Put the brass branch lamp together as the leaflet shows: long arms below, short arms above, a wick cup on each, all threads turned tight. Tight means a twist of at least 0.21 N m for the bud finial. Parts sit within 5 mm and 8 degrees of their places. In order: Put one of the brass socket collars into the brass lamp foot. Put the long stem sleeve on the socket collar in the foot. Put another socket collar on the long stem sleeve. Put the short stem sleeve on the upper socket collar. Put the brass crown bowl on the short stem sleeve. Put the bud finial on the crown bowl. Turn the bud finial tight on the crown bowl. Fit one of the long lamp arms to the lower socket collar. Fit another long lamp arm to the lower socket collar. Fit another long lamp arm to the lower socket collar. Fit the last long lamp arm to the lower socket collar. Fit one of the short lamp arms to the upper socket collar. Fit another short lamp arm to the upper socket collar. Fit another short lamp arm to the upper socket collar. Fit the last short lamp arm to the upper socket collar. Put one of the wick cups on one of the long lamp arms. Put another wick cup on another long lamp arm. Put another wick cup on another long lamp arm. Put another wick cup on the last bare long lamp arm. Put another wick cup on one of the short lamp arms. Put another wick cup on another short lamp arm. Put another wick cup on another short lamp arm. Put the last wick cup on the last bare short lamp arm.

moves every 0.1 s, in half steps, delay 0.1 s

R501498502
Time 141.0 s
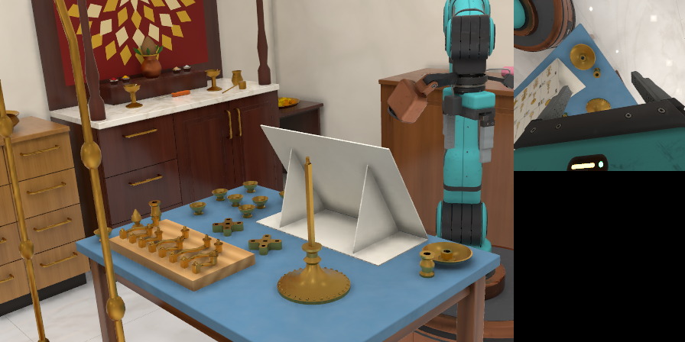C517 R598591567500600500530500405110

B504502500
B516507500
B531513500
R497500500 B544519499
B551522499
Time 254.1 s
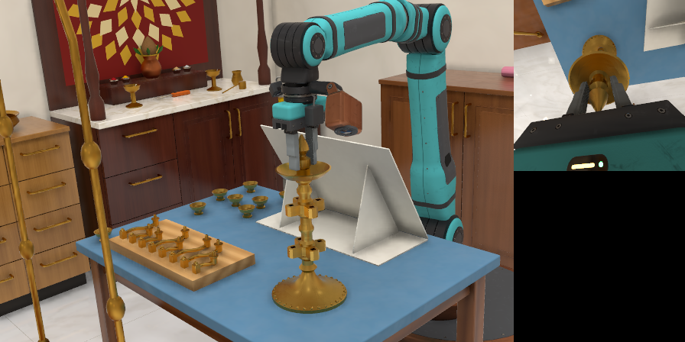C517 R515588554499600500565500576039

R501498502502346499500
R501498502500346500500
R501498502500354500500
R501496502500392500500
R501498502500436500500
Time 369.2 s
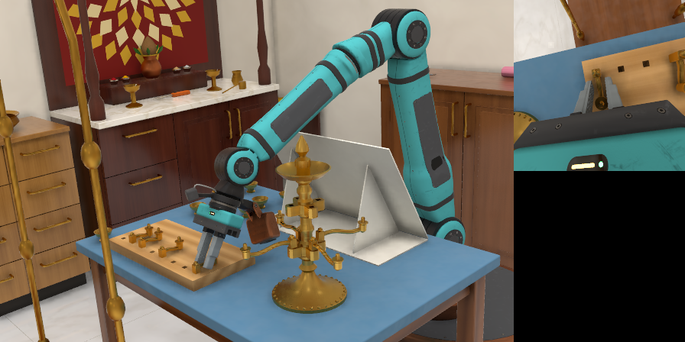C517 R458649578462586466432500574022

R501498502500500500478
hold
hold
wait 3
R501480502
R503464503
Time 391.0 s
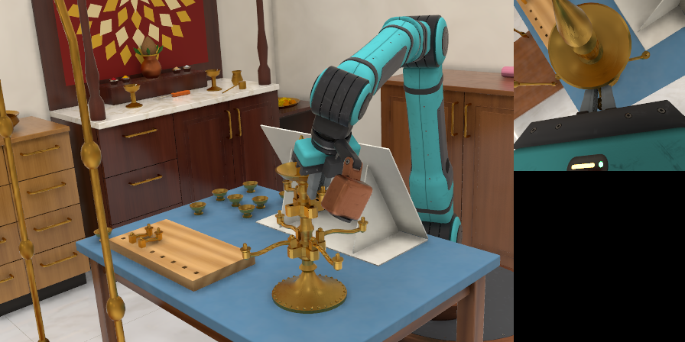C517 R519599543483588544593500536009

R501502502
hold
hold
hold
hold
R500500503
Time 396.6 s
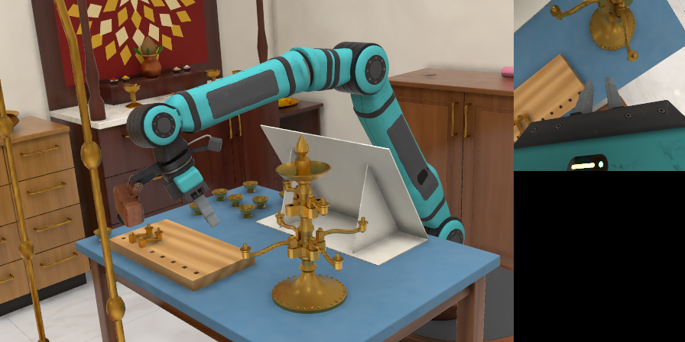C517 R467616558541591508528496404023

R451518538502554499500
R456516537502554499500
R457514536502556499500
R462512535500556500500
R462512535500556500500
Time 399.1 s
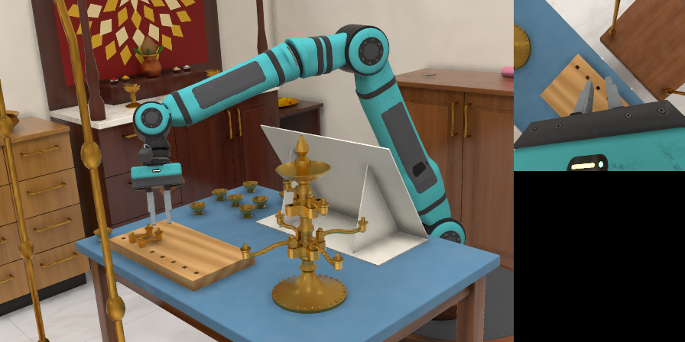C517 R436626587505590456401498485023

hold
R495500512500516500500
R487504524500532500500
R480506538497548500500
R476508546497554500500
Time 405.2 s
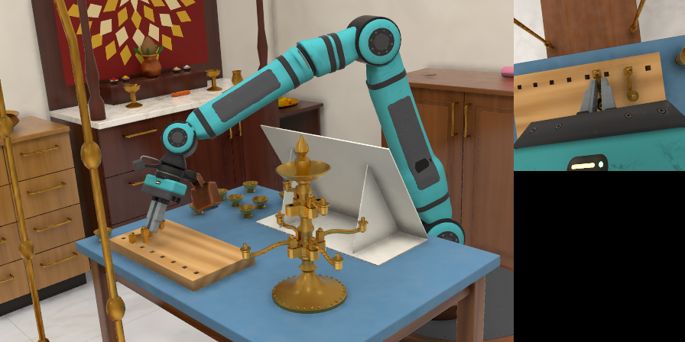C517 R425641616465586463427500568009

R571458435500446500500
R572458437499446498500
R571458438500446497500
R569458442500446497500
R566458445500446500500
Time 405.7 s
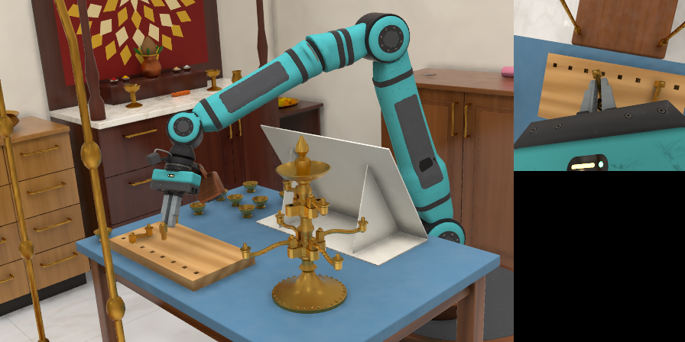C517 R438634603480587454408500540009

R564460446500446500500
R564460449500446500500
R561460451500446500500
R559460453500446500500
R559460455500444500500
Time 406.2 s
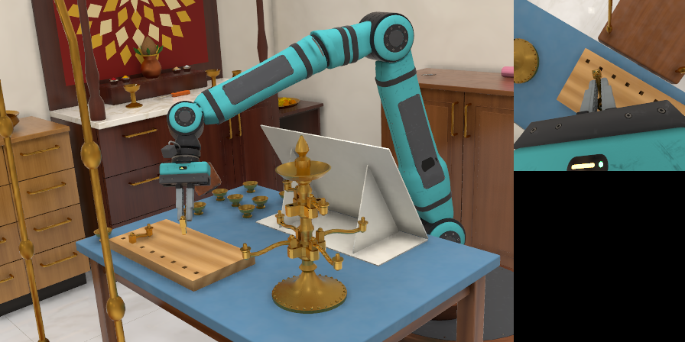C517 R449627593497587451400500505009

R558462457499446498500
R556460458499446498500
R556462461499446498500
R554460462500446500500
R553460463500446500500
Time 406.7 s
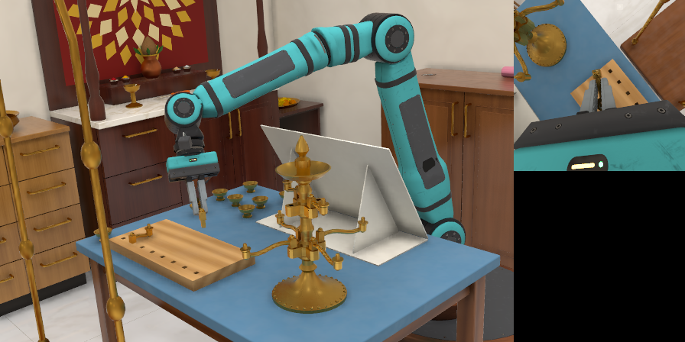C517 R460620584515587453405500470009

R551462465500446500500
R550462466500446500500
R551464467500446500500
R550464466500446500500
R550464466499446498500
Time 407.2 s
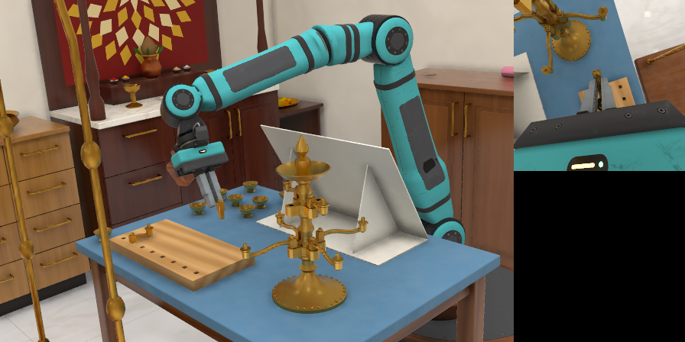C517 R469613578530587461421500439009

R550464466499446498500
R550466466502446499500
R550466466500446500500
R550470466500446500500
R551470465500446500500
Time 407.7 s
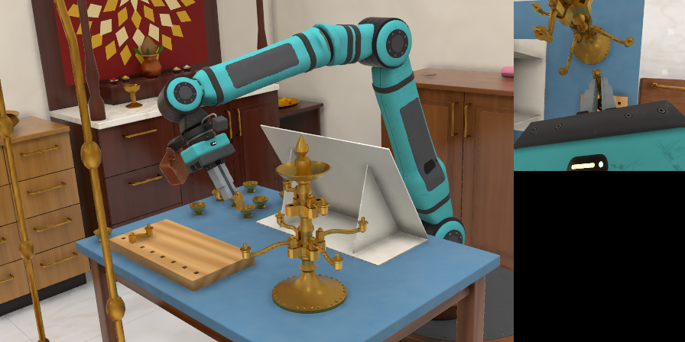C517 R478607571541587473444500417009

R551472465500446500500
R553472463500446500500
R551474462500446500500
R551476462500446500500
R552478459500446500500
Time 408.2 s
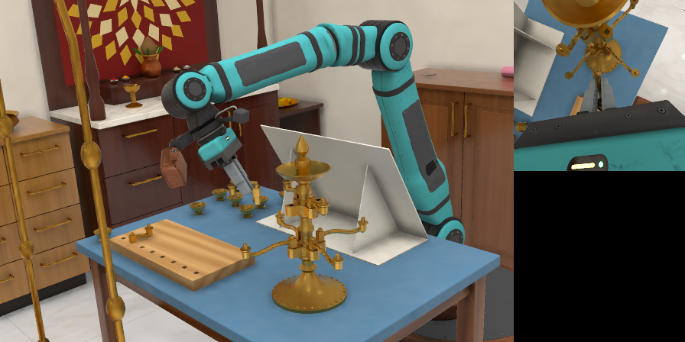C517 R488602563547588491481500402009

R553480458500448500500
R553484458500448500500
R552486456500448500500
R547490460500454503500
R543492464500460503500
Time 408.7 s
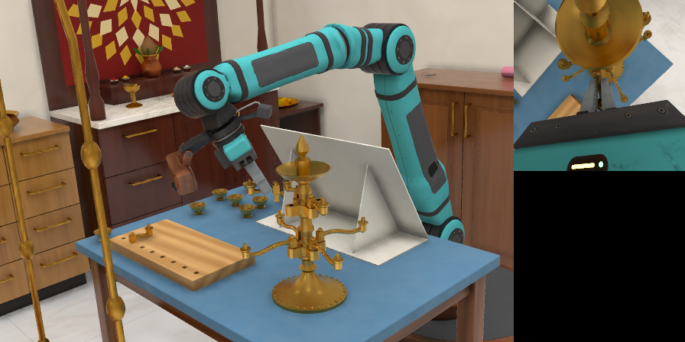C517 R497599555547588508516500401009

R534496472498470501500
R523496481500478500500
R514496488
R507496496
hold
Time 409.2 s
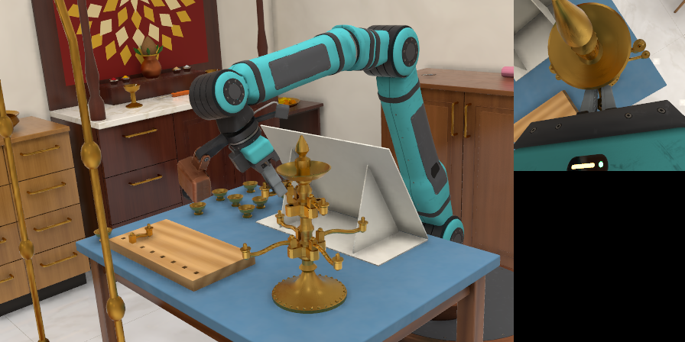C517 R503599549544588517535501407009

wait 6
R501496504
hold
hold
R500498506
R500500506
R500502506
hold
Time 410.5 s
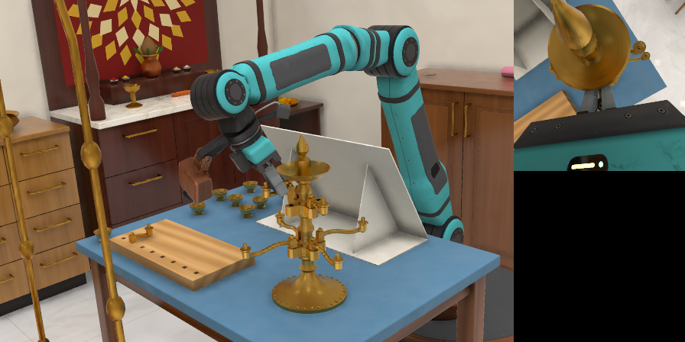C517 R504599549544588518536501407009

R501498504
hold
hold
R501500502
R501504502
R501506502
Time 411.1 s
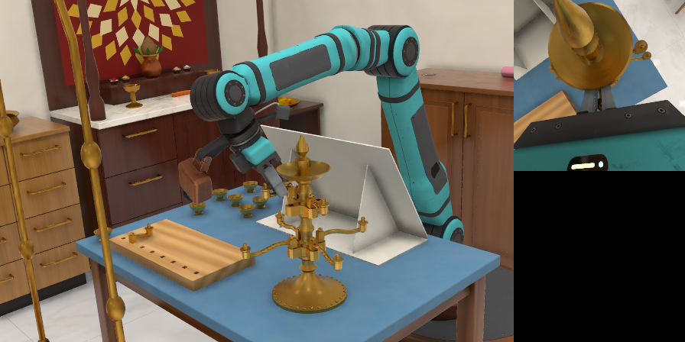C517 R504599550544588518536501407009

R501506502
hold
hold
hold
hold
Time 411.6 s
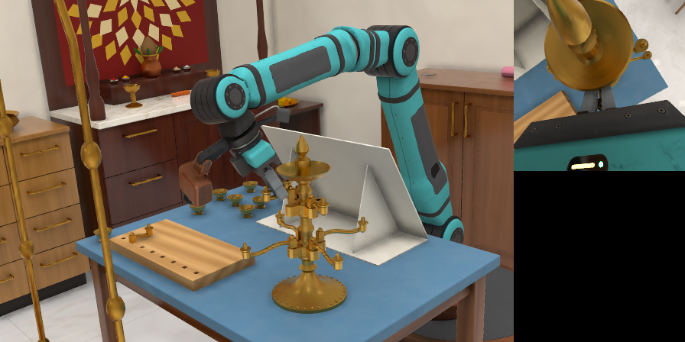C517 R504601550544588518536501407009

R500504503
R501510504
R501514504
R501516504
R500514503
R500512503
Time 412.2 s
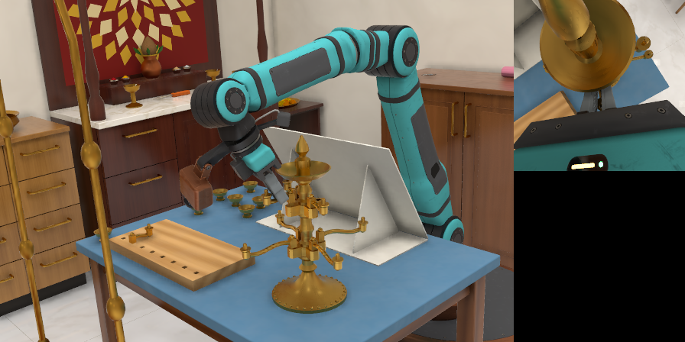C517 R504603550544588517536501407009

hold
hold
hold
R501502502498500501510
R501502502498500501508
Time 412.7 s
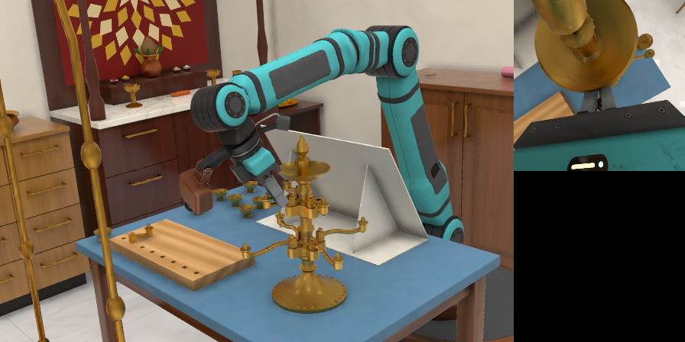C517 R504604550544588518536501407009

hold
R503496503
hold
hold
R487472498500502500500
R475450492500508500500
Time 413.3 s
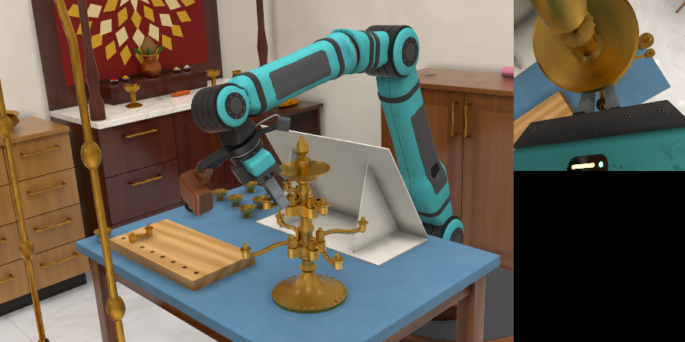C517 R504605550544588517536500407017

R466434487500522500500
R463434487500536500506
R466440487498546501500
R464448488498552501500
R467454491498554501500
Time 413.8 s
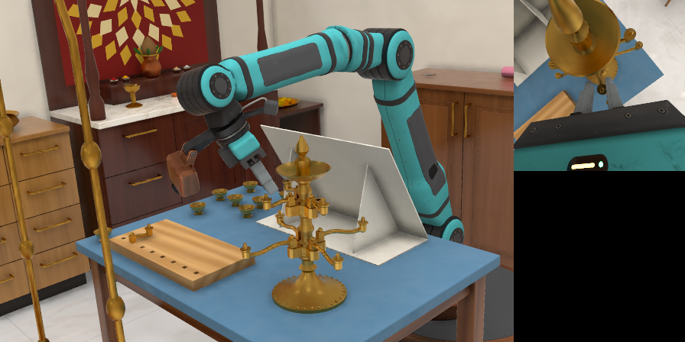C517 R498595547546588511522500402023

R466462497500556500500
R465468508500556500500
R463476518499556498500
R461484528499556498500
R458490538499556498500
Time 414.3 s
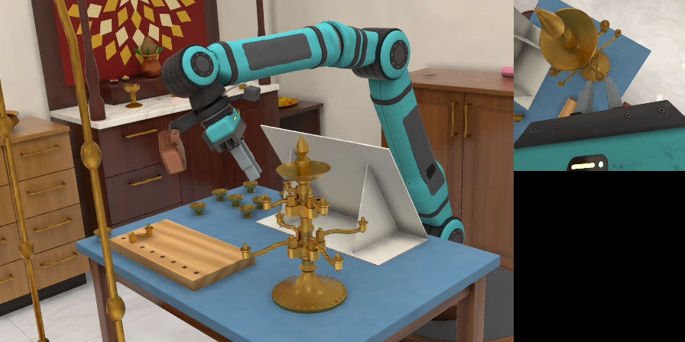C517 R491588547546589494486500401023

R458496546500556500500
R457502555500554500500
R454508563500554500500
R453512568499554498500
R451516575499556498500
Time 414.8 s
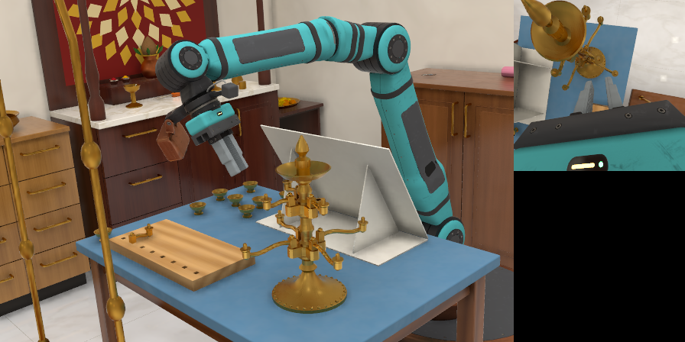C517 R484588554542588479455500411023

R451520581499556498500
R450524587499556498500
R450528592499556498500
R448532596500556497500
R448534599500554497500
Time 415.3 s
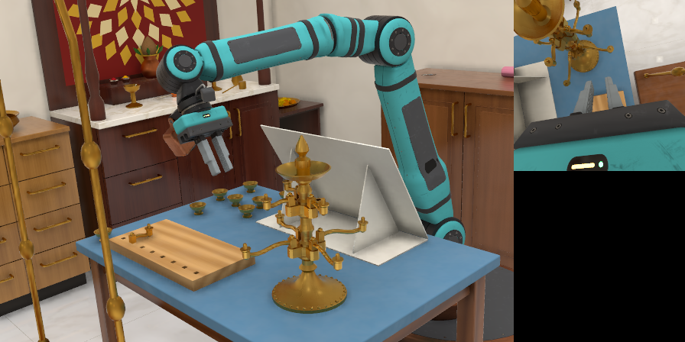C517 R473593570532587463423501436023

R446538600499554498500
R445540602500554500500
R443542600500556500500
R441544597500556500500
R438546594500556500500
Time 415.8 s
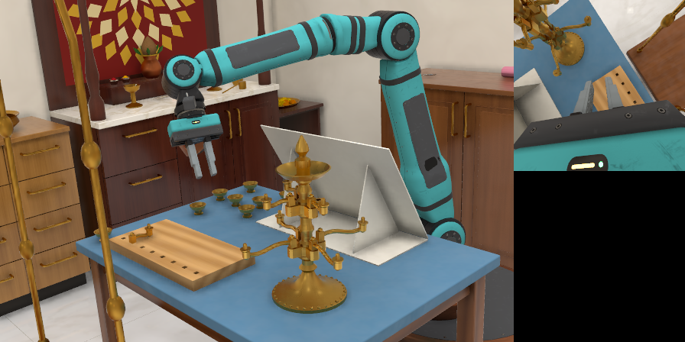C517 R463600588518586453406502467023

R437548590500556500500
R434552587500556500500
R433554585500556500500
R432556581498556501500
R430558578500556503500
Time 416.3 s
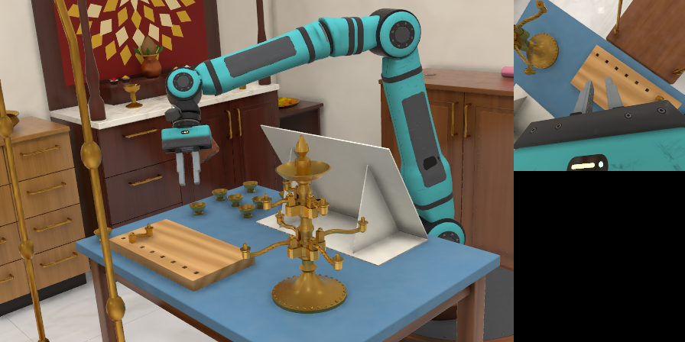C517 R451610605501586449400503503023

R428560573500556503500
R426562570501556502500
R425566566501556502500
R424568562501554502500
R423570560503554503500
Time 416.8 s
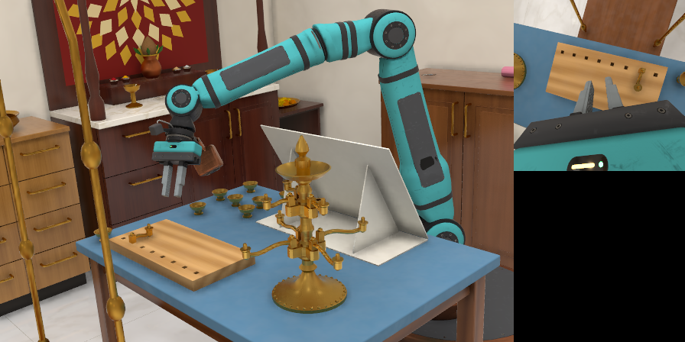C517 R437622619482586452408502539023

R423570555503554503500
R429566547504550502500
R437560537504544502500
R452544527501534502500
R466532518501524502500
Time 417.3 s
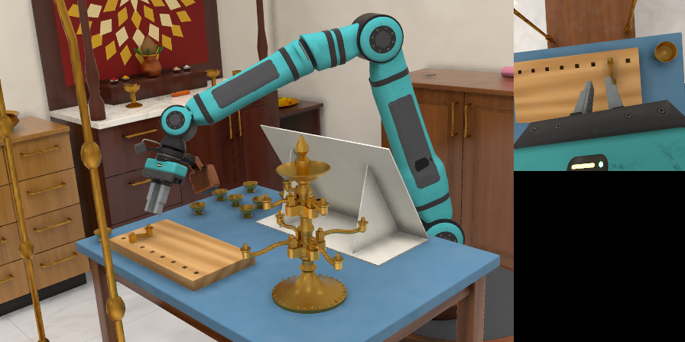C517 R423635629466586462426501567023

hold
hold
R498500501
hold
hold
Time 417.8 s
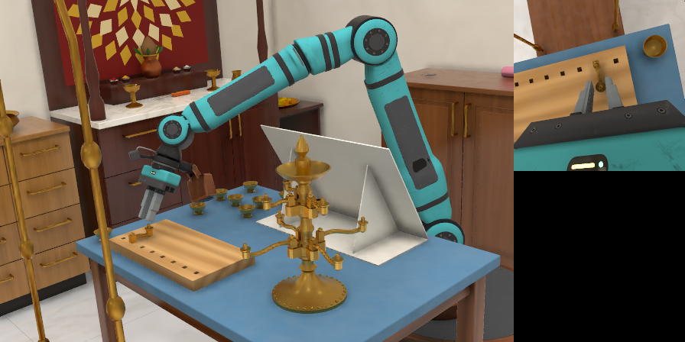C517 R418639632462586466433500575023

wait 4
R503496497
hold
hold
R502498499
hold
hold
R492516491
R486534483500498500500
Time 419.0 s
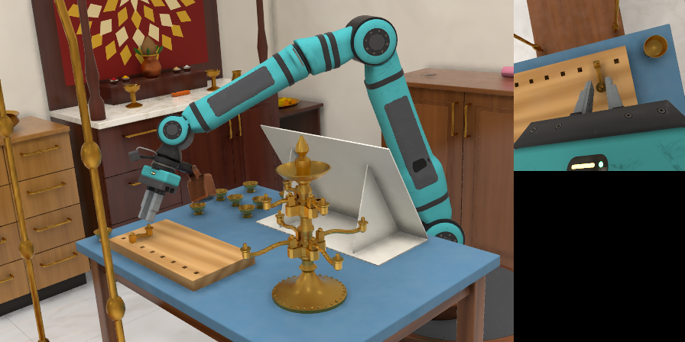C517 R418639632462586466433500575023

R478548477
R479548478
R483536483
R490526488
R494516492
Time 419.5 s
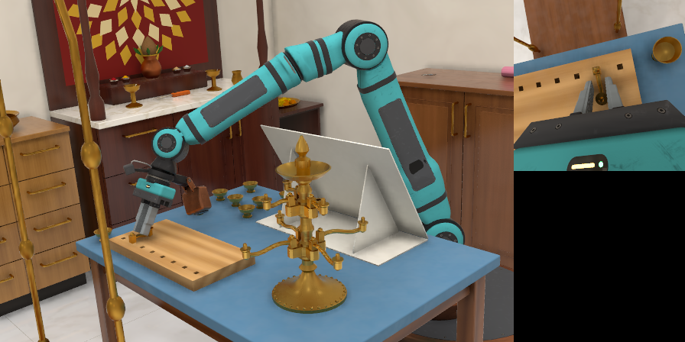C517 R414647628463586466433500574023

hold
hold
hold
R502496499501500502478
hold
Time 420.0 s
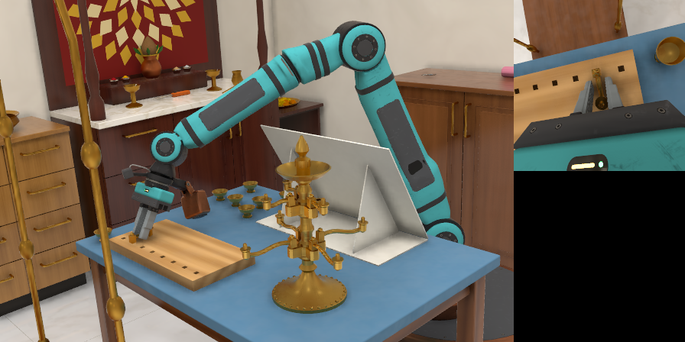C517 R414649627463586466433500574021

hold
hold
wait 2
R503480500
R504464502
R504456502
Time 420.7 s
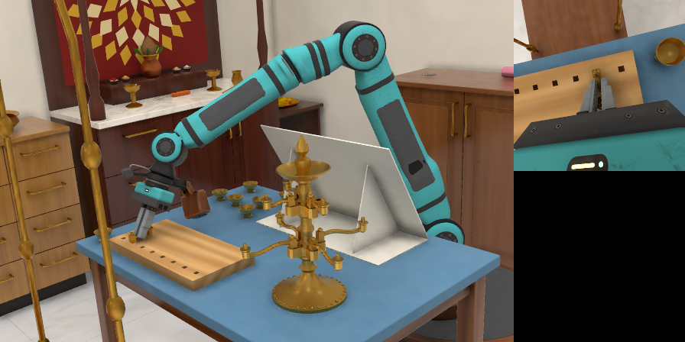C517 R414648627462586466433500574009

R504458502
R503472500
hold
hold
hold
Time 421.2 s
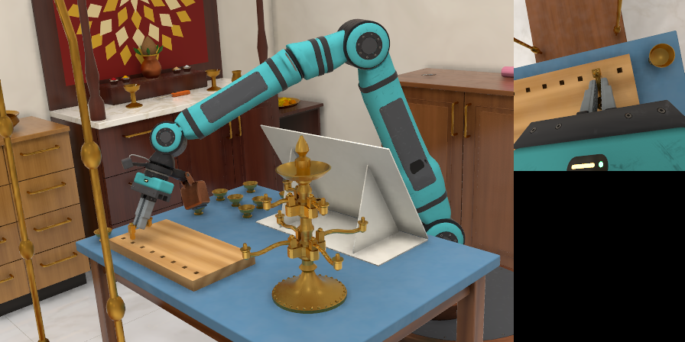C517 R414642627462586466433500574009

hold
R513486500499488498500
R523478499499476498500
R537466500499462498500
R544462499497454497500
R550458500497448497500
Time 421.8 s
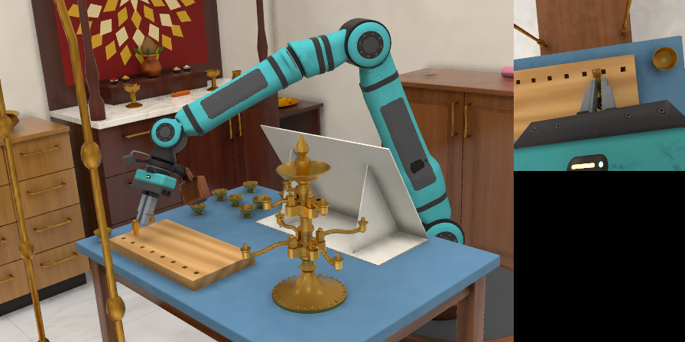C517 R417640627467586462424500565009

R552456500499446496500
R554456499499444496500
R554456499500444497500
R555458500500444497500
R555460500500444497500
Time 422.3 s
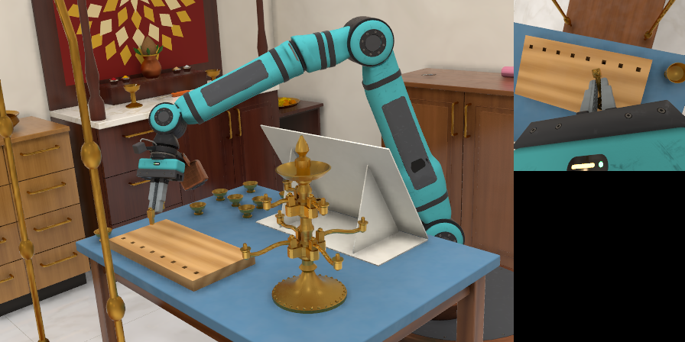C517 R426633627483587453408502538009

R557460502499444496500
R557460502499444496500
R557460502500444497500
R557462502502444496500
R557464502502446496500
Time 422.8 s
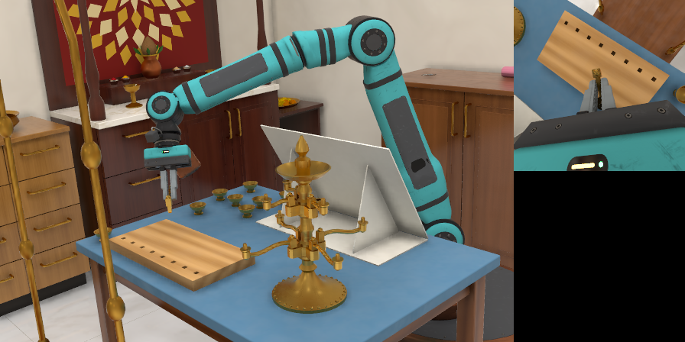C517 R437625627504587451400504499009

R555464503502446496500
R555464503500446497500
R556464505502444499500
R557464502502444499500
R557464502503444497500
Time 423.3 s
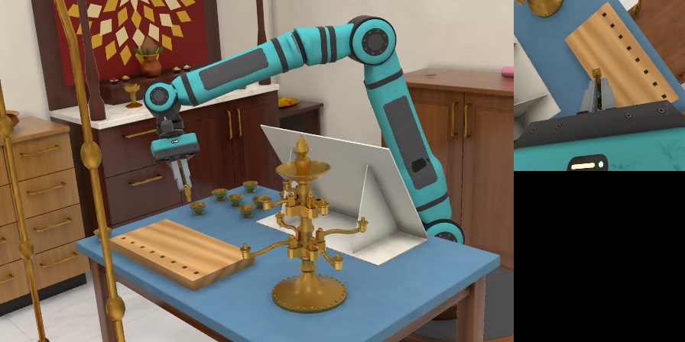C517 R447619628523587456407506464009

R557466502503444497500
R556466505503444497500
R556468505502444499500
R555468506502446499500
R555468503502444499500
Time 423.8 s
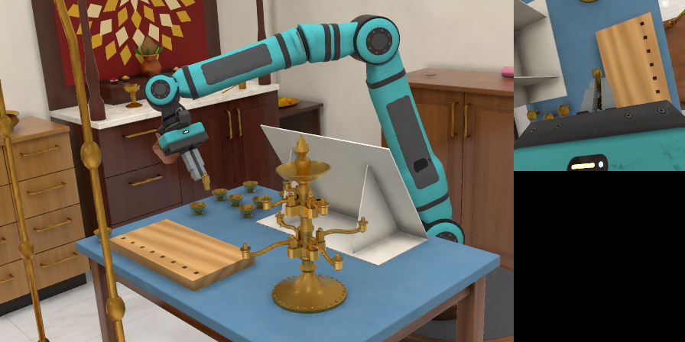C517 R457613629537588469426508433009

R554470505502444499500
R554470505502444499500
R554472505503446500500
R554472505503446500500
R554472505503446500500
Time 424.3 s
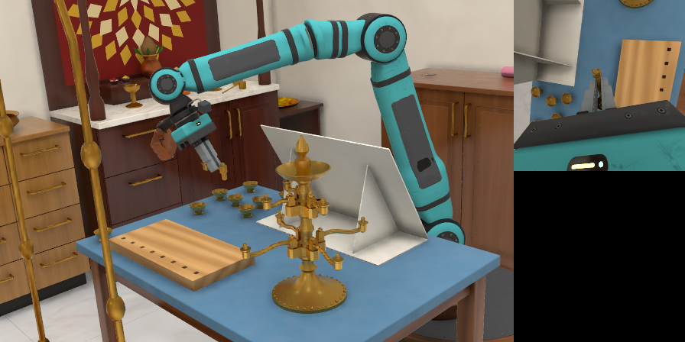C517 R467608629546588485455509411009

R554472505502444499500
R552474503502444499500
R552476503500444500500
R552476503501446502500
R552476503501446502500
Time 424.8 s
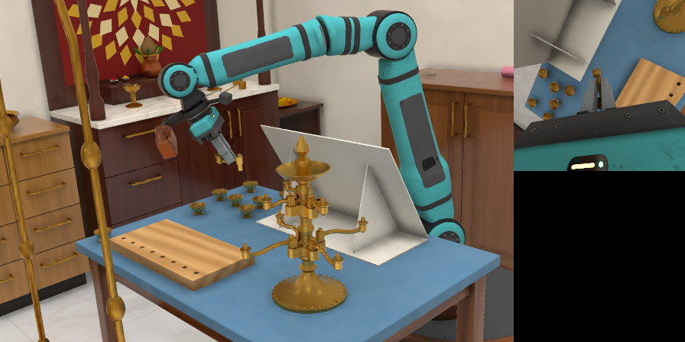C517 R477604630548588504490510401009

R554478502501446502500
R551480501500444500500
R551478501500444500500
R551480501500446500500
R550480500501446502500
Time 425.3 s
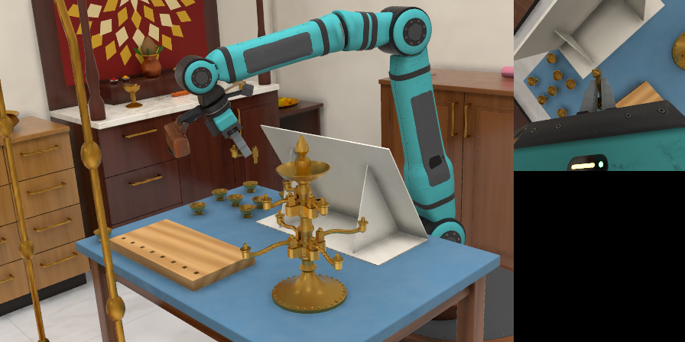C517 R487600630543588521526510404009

R551482499501446502500
R551484499500446500500
R551484499500446500500
R550484497498446501500
R550486497498444501500
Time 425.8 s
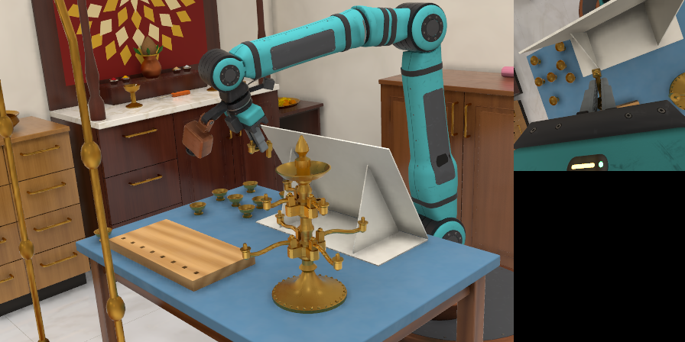C517 R496597630532588535558511419009

R549486496498444501500
R549488496500444500500
R546488493500448500500
R535490494500462500500
hold
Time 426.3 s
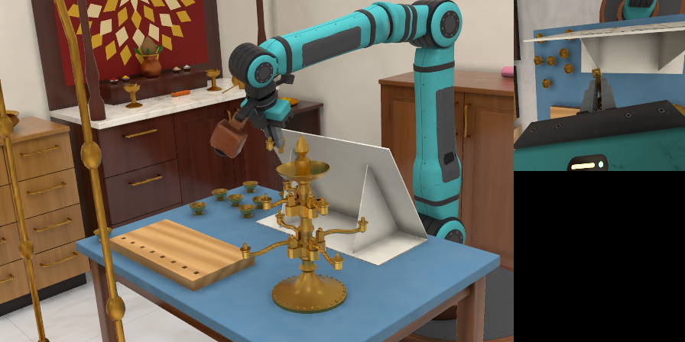C517 R505595629517588544583511445009

hold
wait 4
R503498503
hold
hold
R514496498500482500500
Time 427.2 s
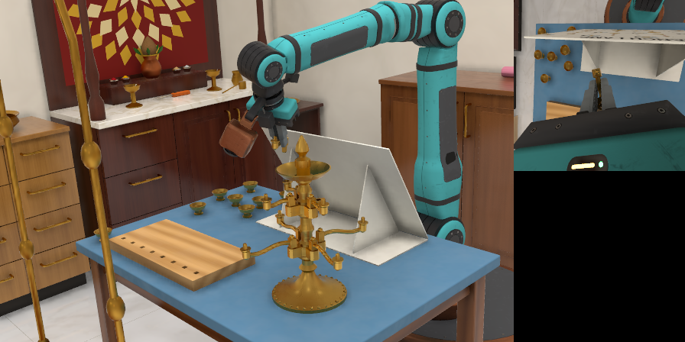C517 R506595628515588544586511450009

R526494494499466498500
R537492487497452500500
R541490484497448500500
R540490482498446501500
R539492481500446500500
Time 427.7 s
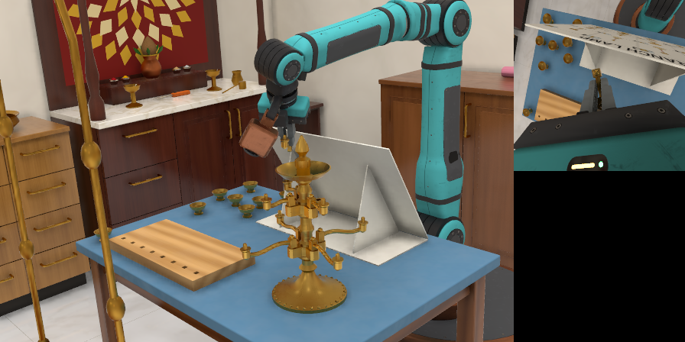C517 R511594626504589546595510472009

R536492478500446500500
R536492475499444498500
R534494472499444498500
R532494470499444498500
R531496466499446498500
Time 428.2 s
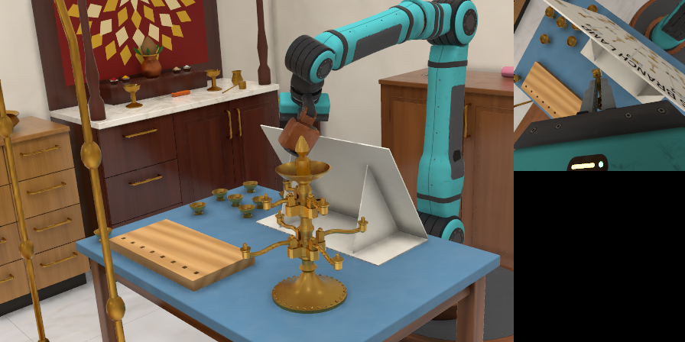C517 R518593621488589545599510508009

R530496464500446497500
R527496461500446497500
R526496460500446497500
R525496458500444500500
R524498457500444500500
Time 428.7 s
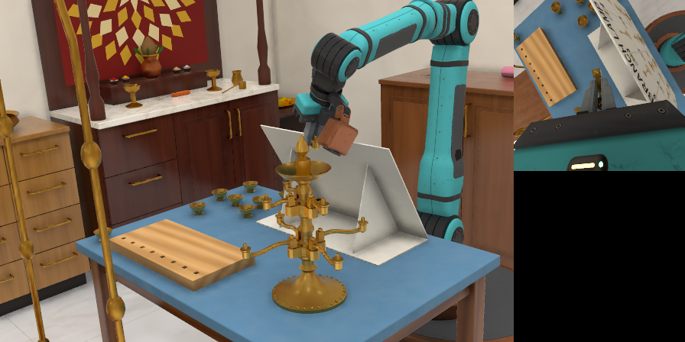C517 R523593614474589538590508542009

R523498452500444500500
R520498449500446497500
R517500446502446499500
R516502445502446499500
R513502442502444499500
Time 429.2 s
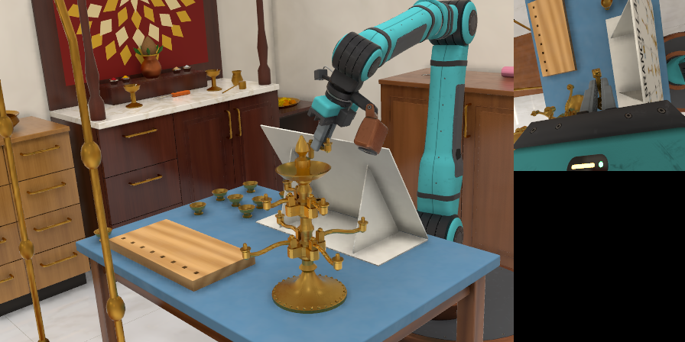C517 R526593605463589527569507572009

R514502439502444499500
R511504436502444499500
R510504434502446499500
R507506431502444499500
R505504428503444500500
